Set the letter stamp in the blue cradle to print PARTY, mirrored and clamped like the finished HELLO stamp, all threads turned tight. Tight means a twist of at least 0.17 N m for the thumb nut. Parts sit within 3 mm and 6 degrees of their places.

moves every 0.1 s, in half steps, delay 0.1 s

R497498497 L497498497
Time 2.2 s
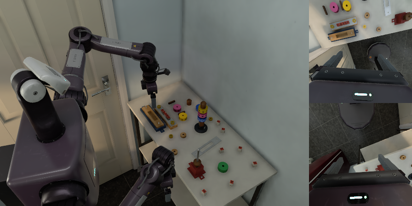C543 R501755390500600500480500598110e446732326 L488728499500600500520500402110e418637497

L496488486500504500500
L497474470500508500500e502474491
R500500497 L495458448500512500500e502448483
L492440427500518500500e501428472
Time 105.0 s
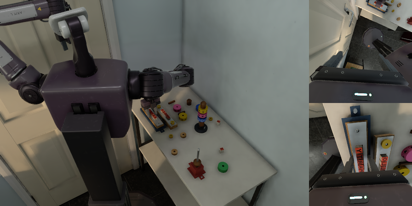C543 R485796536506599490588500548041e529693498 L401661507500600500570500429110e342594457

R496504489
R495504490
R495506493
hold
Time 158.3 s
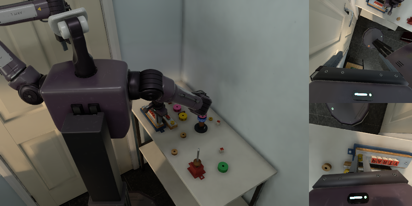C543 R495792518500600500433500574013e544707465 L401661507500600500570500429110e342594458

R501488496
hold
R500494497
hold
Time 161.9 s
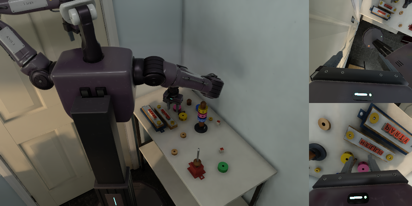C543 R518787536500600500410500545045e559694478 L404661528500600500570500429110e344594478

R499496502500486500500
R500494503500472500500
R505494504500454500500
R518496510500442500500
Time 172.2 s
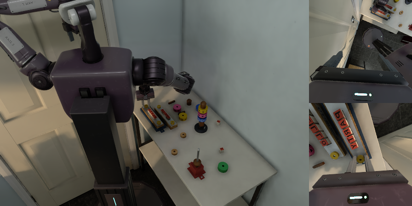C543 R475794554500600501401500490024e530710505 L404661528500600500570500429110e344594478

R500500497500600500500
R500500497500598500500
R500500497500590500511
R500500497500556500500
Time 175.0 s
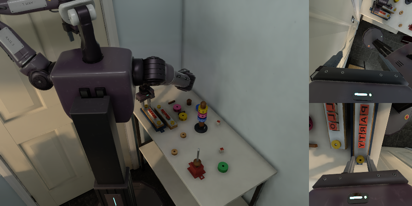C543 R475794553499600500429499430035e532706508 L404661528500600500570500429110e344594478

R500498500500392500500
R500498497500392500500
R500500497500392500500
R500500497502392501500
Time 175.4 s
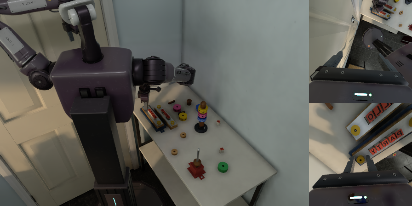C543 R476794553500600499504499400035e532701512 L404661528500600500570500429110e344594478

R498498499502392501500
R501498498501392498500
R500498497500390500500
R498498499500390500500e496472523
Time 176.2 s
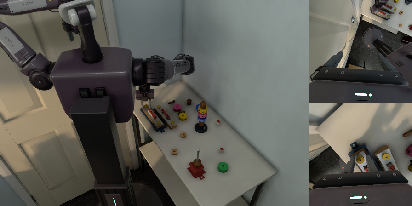C543 R476794553501600499599499513035e532691520 L404661528500600500570500429110e344594478

R500498497500392500500
R498498499502392501500
R498498499500392500500
R501500498500392500500
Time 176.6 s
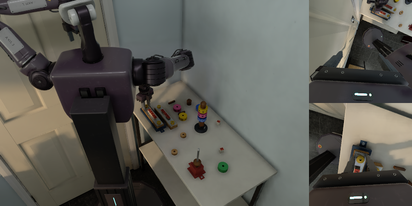C543 R475794553501600500557499582035e531686523 L404661528500600500570500429110e344594478

R501500498500390500500e484468521
R500498497500398500466
R498496499500438500500
R500498497500480500500
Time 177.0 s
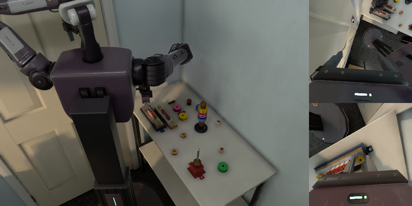C543 R475794553501600501479499598035e528679527 L404661528500600500570500429110e344594478

hold
hold
hold
R501500498500508500500
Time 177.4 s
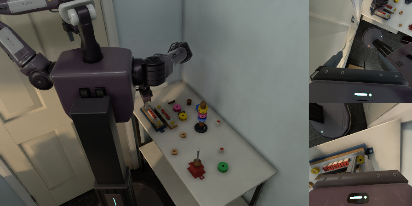C543 R475794553500600501470500595024e528678528 L404661528500600500570500429110e344594478

R501500498500546500500
R501500498500588500500
R501500498500606500500
R501500498500608500500
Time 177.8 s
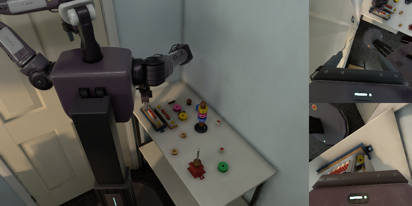C543 R475794553501600500504500600024e529681526 L404661528500600500570500429110e344594478

R500500497500608500500
R500500497500610500500
R500500497500610500500
R500500497500608500500
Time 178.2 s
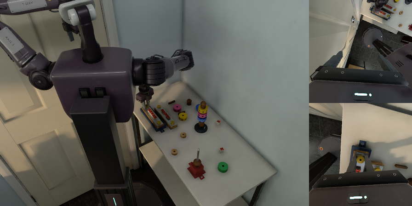C543 R475794553501600500577500564024e531687522 L404661528500600500570500429110e344594478

R500500497500608500500
R500500497500610500500
R500500497500610500500
R500500497500608500500e501518487
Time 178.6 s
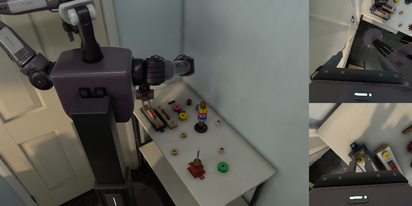C543 R475794553500600499599499486024e532693518 L404661528500600500570500429110e344594478

R500500497500608500500
R500500497500608500500
R500500497500610500500
R500500497500610500500
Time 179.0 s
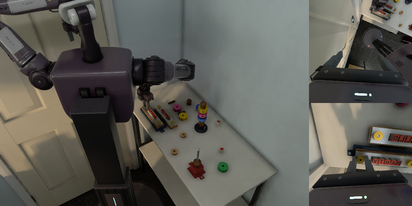C543 R475794553500600499557500418024e533698514 L404661528500600500570500429110e344594478

R500500497500608500500
R500500497500608500500
R500500497500608500500
R500500497500608500500
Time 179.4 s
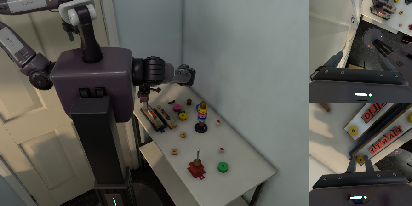C543 R475794553499600500477500403024e532703510 L404661528500600500570500429110e344594478

R500500497500608500500e492518488
R500500497500610500500
R500500497500610500500
R500500497500610500500
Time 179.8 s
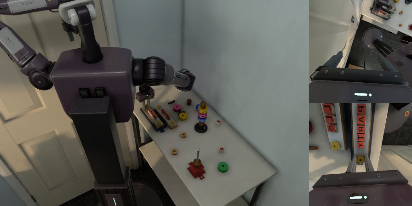C543 R475794553499600500413500451024e531708506 L404661528500600500570500429110e344594478

R501500498500608500500
R501500498500608500500
R501500498500610500500
R501500498500602500510e487516491
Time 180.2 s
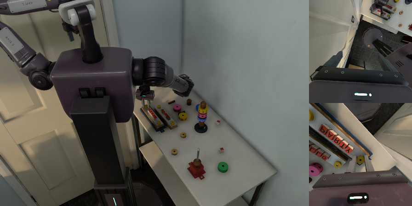C543 R475794553500600501405500532024e528713502 L404661528500600500570500429110e344594478

R500500497500562500500
R500500497500522500500
hold
hold
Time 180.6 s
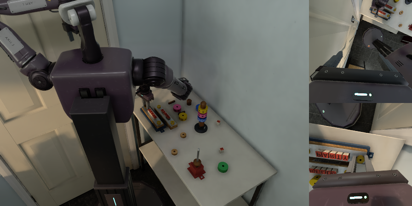C543 R475794553500600501432500573024e527715500 L404661528500600500570500429110e344594478

hold
hold
hold
R500498500500454500500
R500498500500406500500
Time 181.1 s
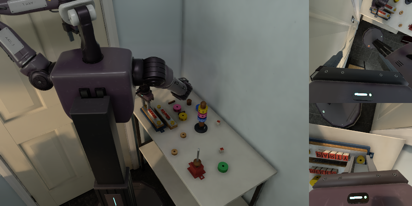C543 R475795553500600500422500563034e527714501 L404661528500600500570500429110e344594478

R500496500500392500500
R498496499500392500500
R500498497500392500500
R500500497500390500500
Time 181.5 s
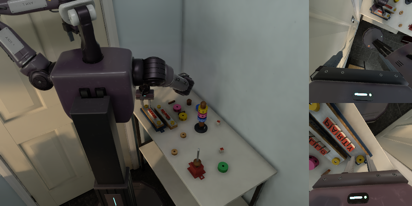C543 R475794554500600500400500495034e529711504 L404661528500600500570500429110e344594478

R500498497500390500500
R501498498500392500500
R501498498500392500500e507472522
R500498497500392500500
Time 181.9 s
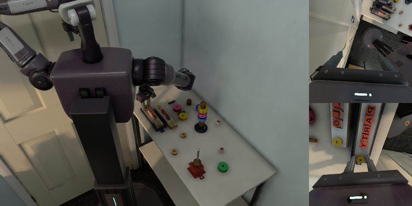C543 R475794553500600500436500423034e531707508 L404661528500600500570500429110e344594478

R498498499500392500500
R500500497500392500500
R501498498500390500500
R501498498500390500500
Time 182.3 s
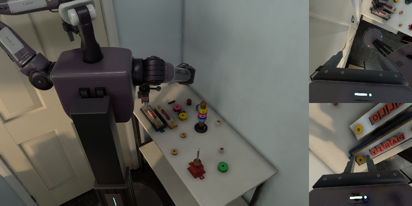C543 R475794553500600500514500401034e532701512 L404661528500600500570500429110e344594478

R498498499500392500500
R500498497500392500500
R500498497500392500500
R501498498500392500500
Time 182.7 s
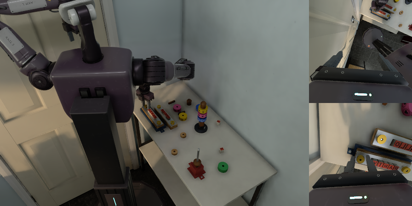C543 R476794553500600499583499444034e532697516 L404661528500600500570500429110e344594478

R498498499500392500500e494472522
R498498499500392500500
R501498498500392500500
R500500497499390502500
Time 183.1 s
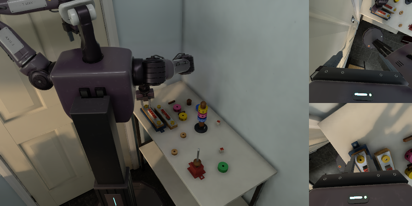C543 R475794554501600500597499524034e531691520 L404661528500600500570500429110e344594478

R500498497499390502500
R498498499502392501500
R498498499502392501500
R501498498500390500500
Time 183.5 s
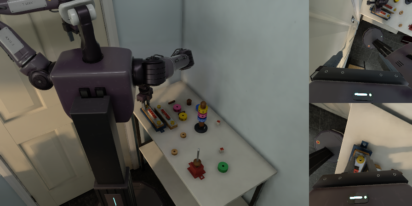C543 R475794553500600500548500588034e531686523 L404661528500600500570500429110e344594478

R501498498500392500500
R500500497500400500466
R500498497500438500500
R501498498500478500500
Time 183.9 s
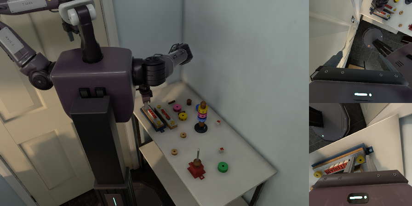C543 R475794554500600500474500597034e528680527 L404661528500600500570500429110e344594478

hold
hold
hold
R500500497500508500500
R500500497500546500500
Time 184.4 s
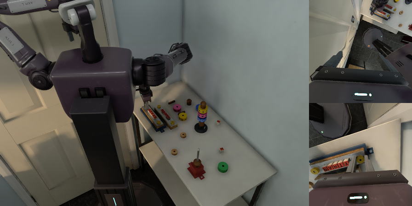C543 R475794553500600500470500595024e528679527 L404661528500600500570500429110e344594478

R500500497500588500500e505518491
R500500497500606500500
R500500497500608500500
R500500497500608500500
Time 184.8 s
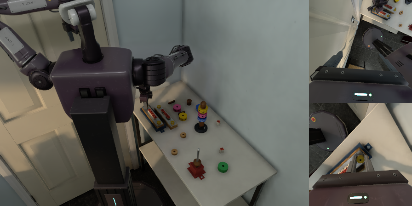C543 R475794553500600500535500594024e530684524 L404661528500600500570500429110e344594478

R500500497500608500500
R501500498500610500500
R500500497500610500500
R500500497500610500500
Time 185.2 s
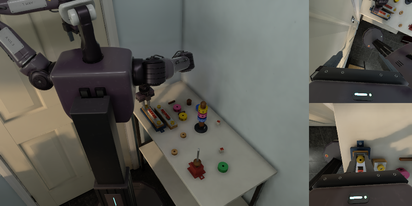C543 R475794553500600500588500547024e532689521 L404661528500600500570500429110e344594478

R500500497500608500500
R500500497500608500500
R500500497500608500500
R500500497500608500500
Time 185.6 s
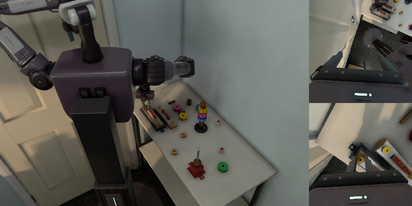C543 R475794553500600500594500466024e532695517 L404661528500600500570500429110e344594478

R500500497500610500500e496518489
R500500497500608500500
R498500499500608500500
R498500499500610500500
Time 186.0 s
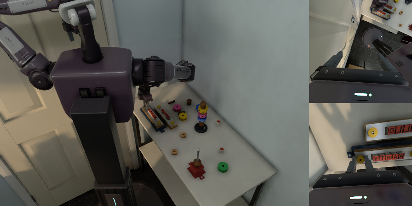C543 R475794553500600500538500408024e533699514 L404661528500600500570500429110e344594478

R498500499500610500500
R498500499500608500500
R498500499500608500500
R498500499500608500500
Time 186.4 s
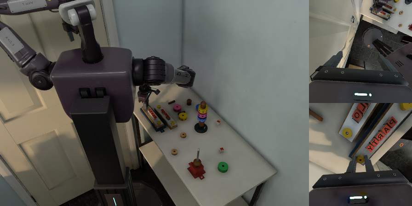C543 R475794553500600500448500414024e531706508 L404661528500600500570500429110e344594478

R498500499500608500500
R498500499502608501500
R498500499502610501500e493516486
R500500497500610500500
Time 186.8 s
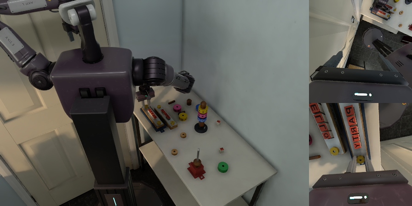C543 R475794553500600500402500481024e530710505 L404661528500600500570500429110e344594478

R500500497500608500500
R500500500500608500500
R501500498500602500510
R501500498500564500500
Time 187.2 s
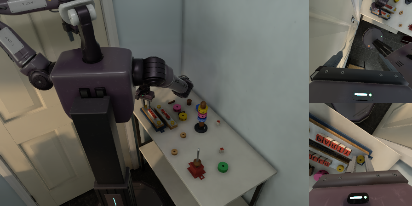C543 R475794553500600500414500551024e528714502 L404661528500600500570500429110e344594478

hold
hold
hold
R498498499
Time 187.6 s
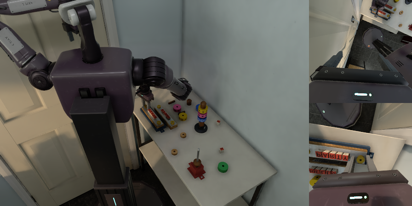C543 R476795553500600500431500573034e526715500 L404661528500600500570500429110e344594478

hold
hold
hold
R500498497500454500500
R500498497502408501500
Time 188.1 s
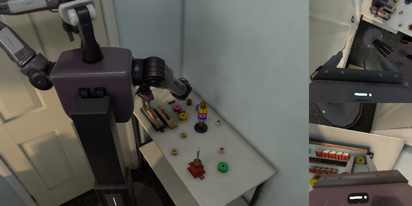C543 R475795553500600500428500569034e526715500 L404661528500600500570500429110e344594478

R501498498502392501500
R498498499500392500500
R498498499500392500500
R500498497500392500500
